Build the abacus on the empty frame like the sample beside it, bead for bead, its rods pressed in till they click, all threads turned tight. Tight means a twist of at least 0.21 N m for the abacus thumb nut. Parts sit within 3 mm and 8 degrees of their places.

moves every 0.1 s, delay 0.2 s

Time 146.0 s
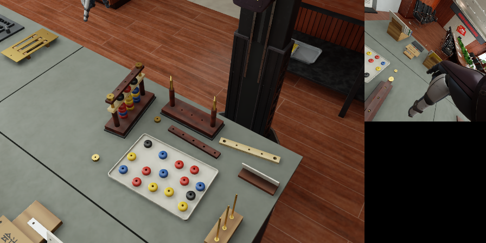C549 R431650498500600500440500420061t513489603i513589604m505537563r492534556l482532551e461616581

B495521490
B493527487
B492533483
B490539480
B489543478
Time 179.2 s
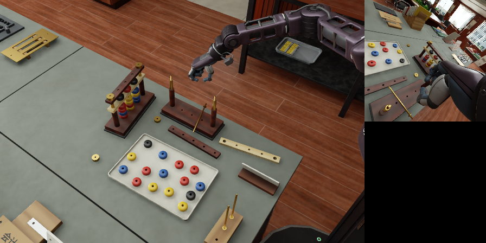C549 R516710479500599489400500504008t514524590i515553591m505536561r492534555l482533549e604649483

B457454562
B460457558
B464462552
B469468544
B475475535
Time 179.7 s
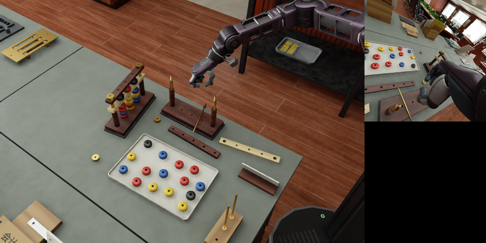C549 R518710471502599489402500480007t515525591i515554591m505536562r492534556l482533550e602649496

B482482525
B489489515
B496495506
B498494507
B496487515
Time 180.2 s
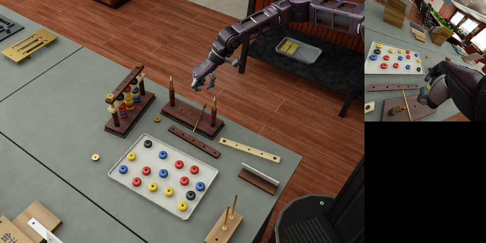C549 R519710468503599490405500468007t515525591i515554591m505536562r492534556l482533550e599649503

B492478525
B489469533
R502500503 B487462540
B486457546
B484452552
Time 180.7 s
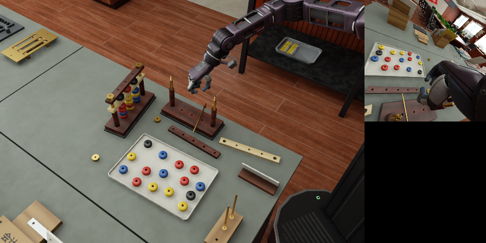C549 R515710465504599490408500461007t515525591i515554591m505536562r492534556l482533550e593649506

B483448557
B483445560
B483443561
B482444560
B483446559
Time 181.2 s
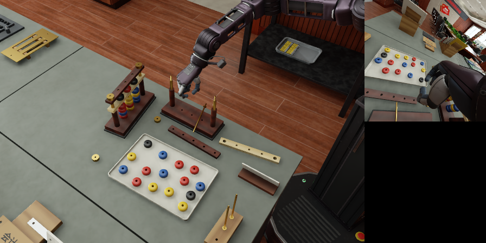C549 R506710460506599491417500444007t515525591i515554591m505536562r492534556l482533550e574649516

B484449556
B485452551
B486457546
B488464540
B490471532
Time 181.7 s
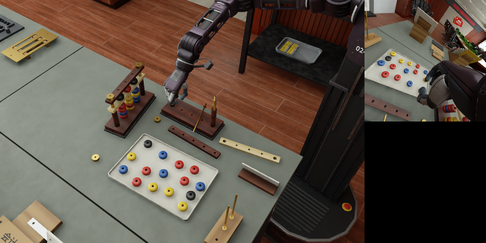C549 R496710452508599493433500426007t515525591i515554591m505536562r492534556l482533550e548649522

B492478524
B495486515
hold
hold
hold
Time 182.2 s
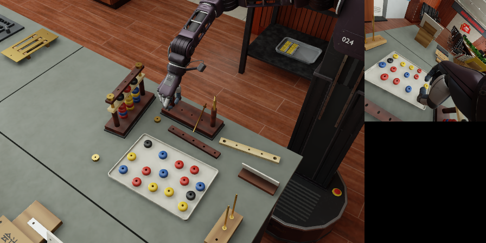C549 R492710448509599493440500420007t515525591i515554591m505536562r492534556l482533550e539649522

hold
hold
hold
hold
hold
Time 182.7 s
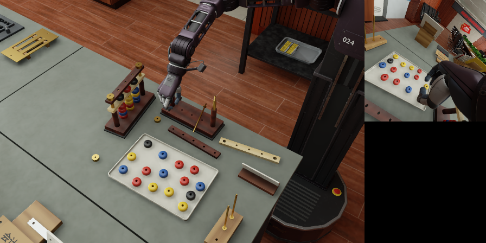C549 R493710448509599494440500420007t515525591i515554591m505536562r492534556l482533550e539649522

hold
hold
hold
R508503509501505500500
R515506519501511500500
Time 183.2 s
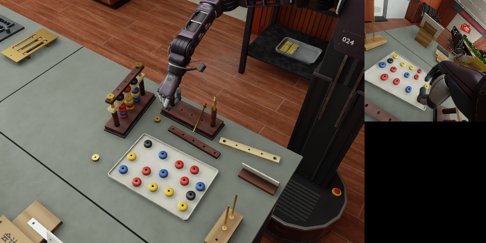C549 R492710448509599494440500420007t515525591i515554591m505536562r492534556l482533550e539649522

R521508526502518501500
R524510528502523501500
R524511528502526501500
R523512527502527501500
R522514527503527501500
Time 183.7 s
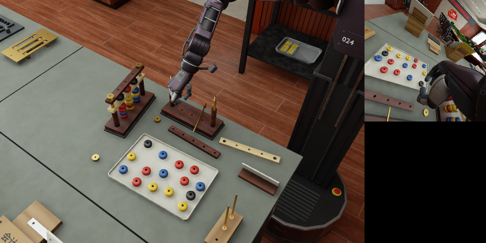C549 R501714459506600494420501440007t515525591i515554591m505536562r492534556l482533550e542646532

R521516526503526501500
R520517526502526501500
R520519525502526501500
R519522523502526501500
R517525520503525501500
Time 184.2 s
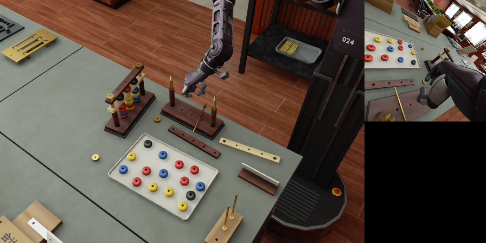C549 R512722473502600497401501484007t515525591i515554591m505536562r492534556l482533550e545645537

R512525513502520500500
R507522507501513500500
R504513503501507500500
R503505501
R501500500
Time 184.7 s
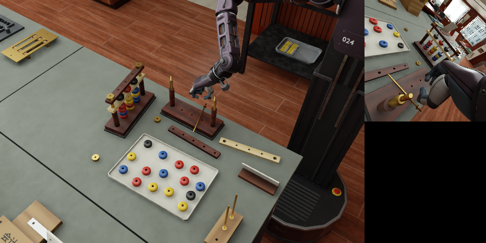C549 R518735481500600500402500519007t515525591i515554591m505536562r492534556l482533550e545653534

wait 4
R500500499
hold
hold
R501499499
hold
hold
Re502504502
R501500499e505508505
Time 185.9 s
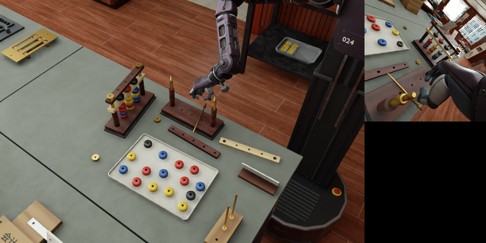C549 R518735481500600500402500519007t515525591i515554591m505536562r492534556l482533550e545653533

Re506510506
Re507511506
Re507511506
Re508512506
Re509513507
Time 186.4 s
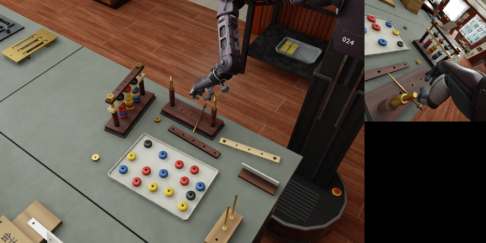C549 R518735481501600500402501519007t515525591i515554591m505536562r492534556l482533550e547657535

Re511516507
Re513518507
Re515520507
Re515520505
hold
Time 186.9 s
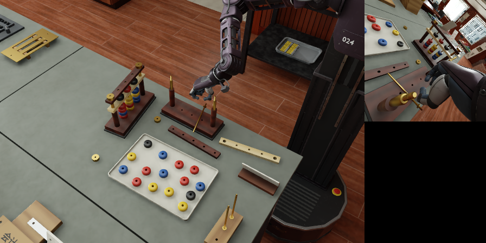C549 R518735481501600500402501519007t515525591i515554591m505536562r492534556l482533550e554667540

hold
hold
R500509499
R500518499
R500523499
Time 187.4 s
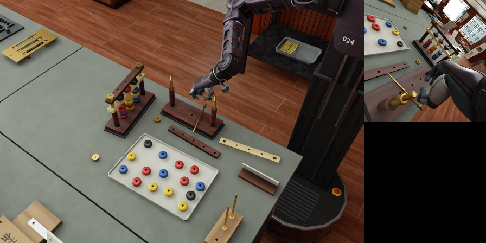C549 R518735481500600500402500519007t515525591i515554591m505536562r492534556l482533550e556671540

R500523499
R501524499
R501523499
R501523499
R501523500
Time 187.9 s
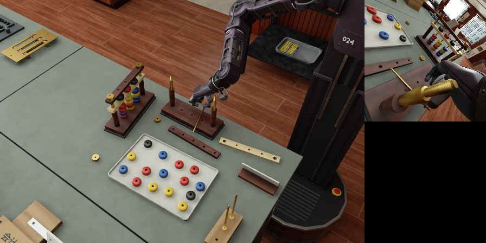C549 R518746481501600500402501519007t515525591i515554591m505536562r492534556l482533550e559677538

R501522500
R501520499
R501513499
hold
hold
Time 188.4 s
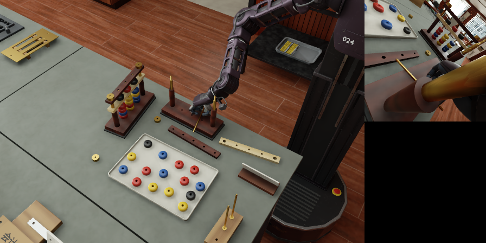C549 R518758481501600500402501519007t515525591i515554591m505536562r492534556l482533550e563684534

hold
R500500500
R500502500
hold
R501502499
R501502499
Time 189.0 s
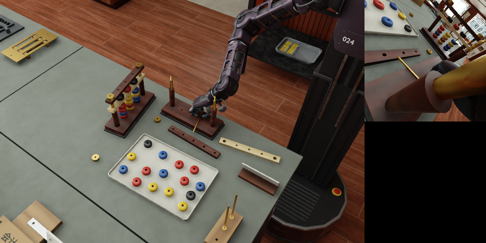C549 R518760481500600500402500519007t515525591i515554591m505536562r492534556l482533550e564685533

R501502499
R501499500i500500501
hold
R500500499
hold
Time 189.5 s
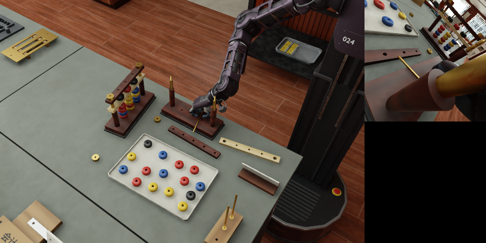C549 R518760481500600500402500519008t514525590i515554591m505536562r492534556l482533550e564685533

R501500499
hold
Rt500505500i500495500
hold
hold
Rt500502500i500495500
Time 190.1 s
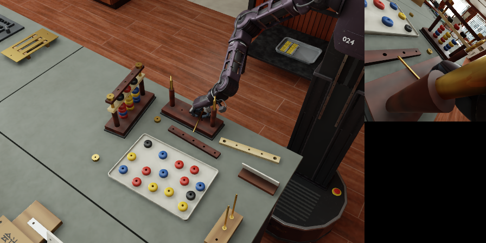C549 R518760481500600500402500519004t514527591i515552592m505536562r492534556l482533550e564685533

Rt500502500
Rt500502500i500495500
Rt500503500i500495500
Rt500501499i500499499
Rt500502498i500499499m500500498r500500498l500500498
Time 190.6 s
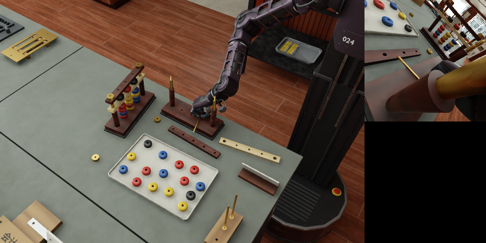C549 R518760481500600500402500519000t514531591i516546592m505536562r492534556l482533550e564685533

hold
Rt501503499i501497499m500500497r500500497
Rl500500498
Rm500500498r500500498
Rt500503499r500501498l500501498
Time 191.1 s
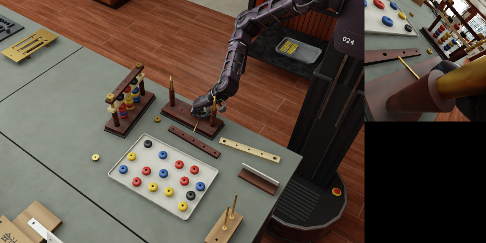C549 R518760481500600500402500519000t515531590i516545591m505536559r492534553l482533548e564685533

hold
R501498499
R501495499
R500491500
R500490500
R501488499
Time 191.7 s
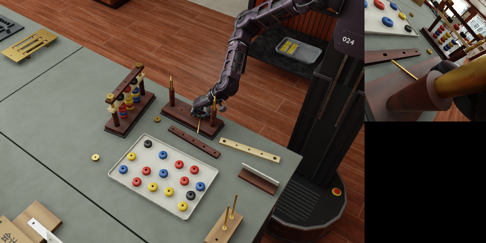C549 R518759481500600500402500519000t514531590i516545592m505536558r492535551l482534546e564685534

R501484500
R501479499
R500474499
R500471499
R500469500
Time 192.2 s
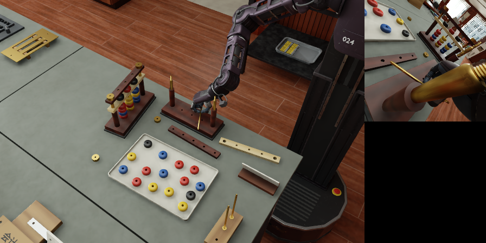C549 R518752481500600500402500519000t514531590i516545592m505536558r492535551l482534546e562681536

R501470500
R501473499e490481505
R501479499
R501489499
hold
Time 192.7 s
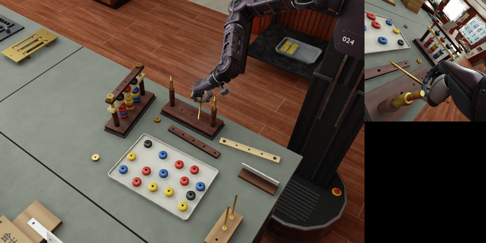C549 R518737481500600500402500519000t514531590i516545592m505536558r492535551l482534546e557672540

hold
hold
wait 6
R501499499497500500500
R501498498493499500500
R502498498491499500500
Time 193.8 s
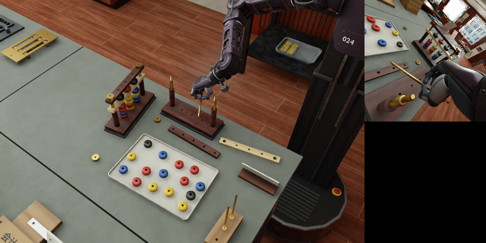C549 R518734481500600499402501519000t514531590i516545592m505536558r492535551l482534546e556670540

R502499498489498500500
R501499499489498500500
R501499499490499500500
R501499499490499500500
R501500499490499500500
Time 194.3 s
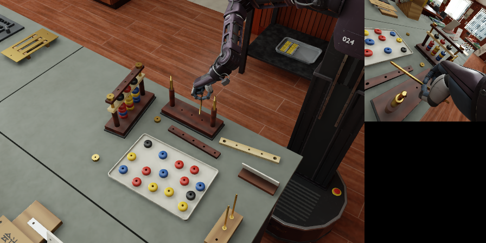C549 R518734480501598482401504516000t514531590i516545592m505536558r492535551l482534546e557665545

R501500499490499501500
R501500499491499501500
R501500499491499500500
R501500499491499500500e504496506
R502500498491498500500
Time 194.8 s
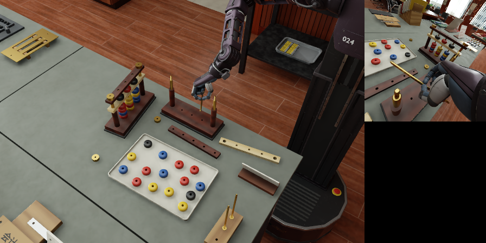C549 R518734479501593463401506513000t514531590i516545592m505536558r492535551l482534546e560662550

R502500498491498500500
R501500499492499500500
R501501499492499500500
R501501499492499500500
R501500499492499500500
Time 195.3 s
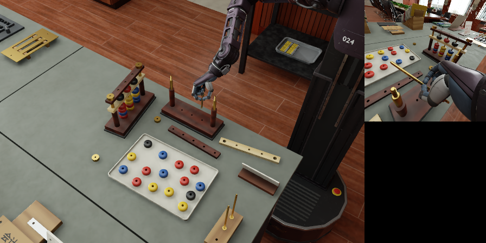C549 R519734478502587450401508510000t514531590i516545592m505536558r492535551l482534546e563662553

R501500499492499500500
R501501499493499500500
R501501498493499500500
R501500498493500500500
R501500499493499500500
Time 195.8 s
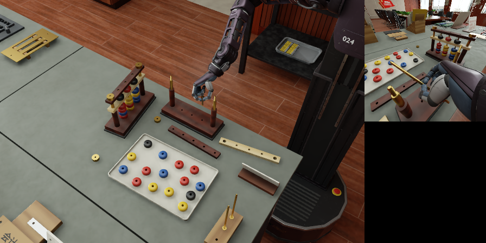C549 R519734478503579439401509507000t514531590i516545592m505536558r492535551l482534546e568665555

R501501499493499500500
R501501499493499500500
R501501499493499500500
R501501499493499500500
R501501498493499500500
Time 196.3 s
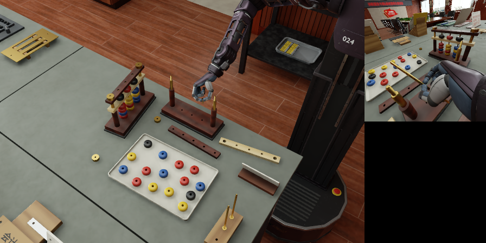C549 R519734477504570429401510504000t514531590i516545592m505536558r492535551l482534546e572669557

R501500498494500500500
R501500499494500500500
R500501499493499500500
R500501499493499500500
R501501498494499500500
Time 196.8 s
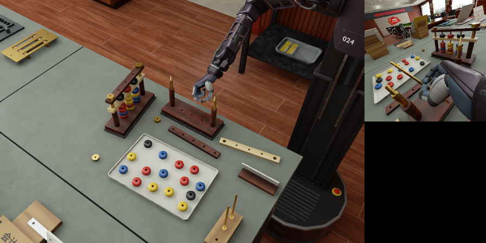C549 R519734477505561421401510502000t514531590i516545592m505536558r492535551l482534546e577673557

R501501498494499500500
R501501499494499501500
R501501499493499500500
R501502499493499500500
R501502498494499500500
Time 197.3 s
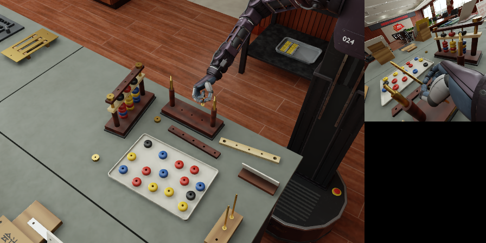C549 R520735476506551414400510498000t514531590i516545592m505536558r492535551l482534546e580677556

R501501498494499500500
R500501499494500500500
R500502499493500500500
R501502499493499500500
R501501499494499500500
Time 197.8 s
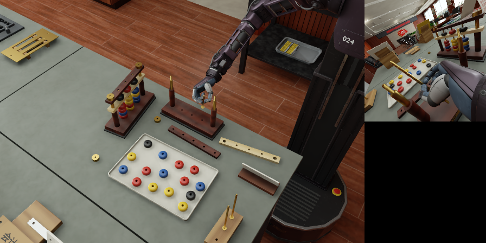C549 R520735476507541409401509496000t514531590i516545592m505536558r492535551l482534546e582681554

R501502499494499500500
R501502498494499500500
R500502498493499500500
R500501499493499500500
R500501499493499500500
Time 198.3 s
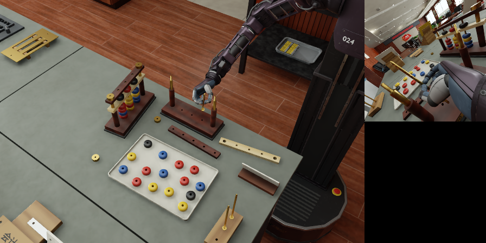C549 R520736475510528405401508493000t514531590i516545592m505536558r492535551l482534546e583686550

R501502499493499500500
R501502499493499500500e503510491
R501502499493499500500
R500502499492499500500
R500503499492499500500
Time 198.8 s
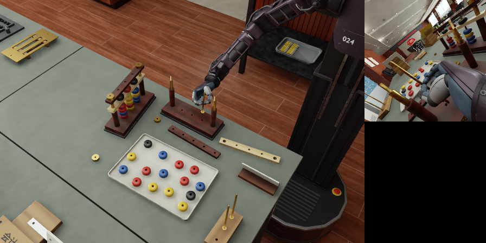C549 R520737475511517402401507490000t514531590i516545592m505536558r492535551l482534546e584689547

R500503499492499500500
R500503499491499500500
R501503498491499500500
R501503498492499500500
R500502499494499500500
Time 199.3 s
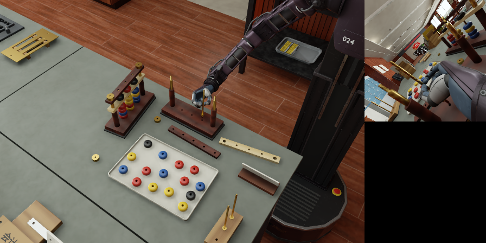C549 R520738475513501401401505487000t514531590i516545592m505536558r492535551l482534546e583694541

R501501499496499500500
R501501499
hold
hold
R500500501
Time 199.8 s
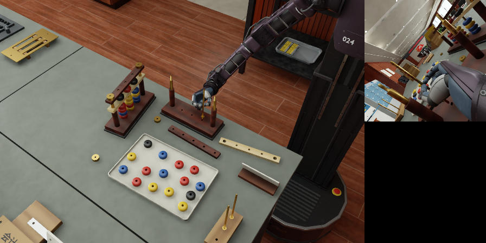C549 R520739475514493401401504485000t514531590i516545592m505536558r492535551l482534546e582697535

R500501502
R500501502
R501501501
R501501500
hold
hold
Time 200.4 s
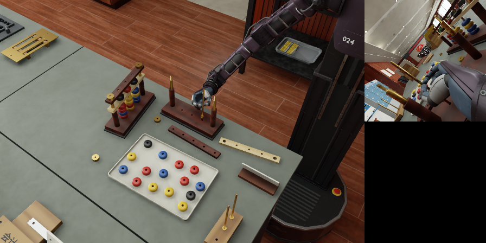C549 R520739476514493401401504485000t514531590i516545592m505536558r492535551l482534546e581697535

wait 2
R501501499
R501502499
R501503499
R500503499
R500503499
